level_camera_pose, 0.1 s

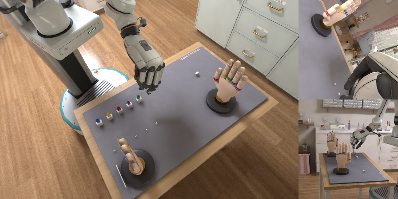R -57 514 370, -22 90 -38, 79 -6 -61, 4, tips 21 48 176, 22 85 178, 9 62 105, -14 57 93, -30 55 84. Base. Camera 1373, -7 85 52, 100 8 0
R486629342478590462579494439004t500500500i500500500m500500500r500500500l500500500 B500500500

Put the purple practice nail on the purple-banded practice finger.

R477632342475590465569491428004i500501500
